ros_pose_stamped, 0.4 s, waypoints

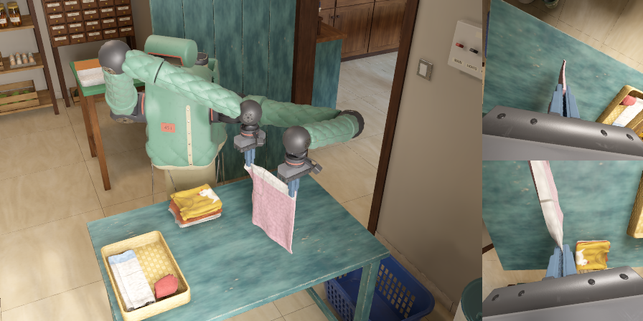R 540 326 313, 0 0 -100, 60 -80 0, 4. L 729 472 313, 0 0 -100, 60 -80 0, 3. Base. Camera 2047 321 1282, -84 -2 -54, -1 100 -1
right_pose: {position: {x: 0.5401, y: 0.3261, z: 0.3129}, orientation: {x: -0.948, y: -0.318, z: -0.001, w: 0.001}}
right_gripper: {position: 0.0040}
left_pose: {position: {x: 0.7286, y: 0.4723, z: 0.3126}, orientation: {x: 0.948, y: 0.317, z: -0.001, w: 0.002}}
left_gripper: {position: 0.0028}
base: {forward: 0.0000, left: 0.0000, turn_left: 0.000}

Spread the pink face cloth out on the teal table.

right_pose: {position: {x: 0.5383, y: 0.3254, z: 0.3126}, orientation: {x: -0.948, y: -0.317, z: -0.001, w: 0.001}}
right_gripper: {position: 0.0000}
left_pose: {position: {x: 0.7299, y: 0.4736, z: 0.3126}, orientation: {x: 0.949, y: 0.316, z: 0.000, w: 0.001}}
left_gripper: {position: 0.0000}
